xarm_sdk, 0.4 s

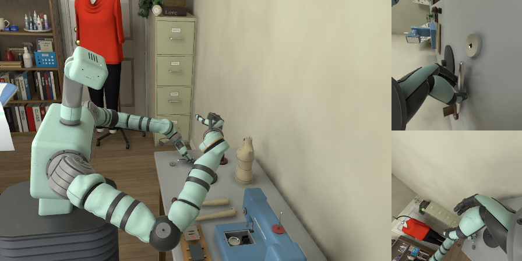R 512 -32 410, -40 91 10, 90 41 -16, 46, tips 13 10 104, 18 69 105, 4 69 105. L 554 330 16, 63 8 -77, -12 99 0, 20, tips 13 -23 104, 17 -55 105, 3 -56 105. Base. Camera 231 -1056 860, 22 88 -43, 98 -21 6
right.set_servo_cartesian([511.9, -32.2, 410.5, -59.1, -79.3, -6.5])
right.set_gripper_position(487)
right.move_thumb(12.7, 9.9, 104.4)
right.move_index(17.7, 68.7, 105.2)
right.move_middle(3.5, 68.7, 105.3)
left.set_servo_cartesian([553.5, 330.2, 15.8, 179.7, 39.3, -173.3])
left.set_gripper_position(208)
left.move_thumb(12.8, -23.1, 104.3)
left.move_index(17.4, -55.0, 105.1)
left.move_middle(3.3, -55.8, 104.8)
base.move(0.0, 0.0, 0.0)

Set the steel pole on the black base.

right.set_servo_cartesian([511.8, -32.3, 410.5, -58.7, -79.4, -6.9])
right.set_gripper_position(484)
right.move_thumb(12.3, 10.0, 104.1)
right.move_index(17.7, 68.8, 105.2)
right.move_middle(3.5, 68.7, 105.8)
left.set_servo_cartesian([553.9, 330.4, 43.7, 179.7, 39.3, -173.3])
left.set_gripper_position(50)
left.move_thumb(14.1, -41.1, 98.5)
left.move_index(16.8, -42.4, 101.2)
left.move_middle(3.6, -49.4, 102.3)
base.move(0.0, 0.1, 0.0)
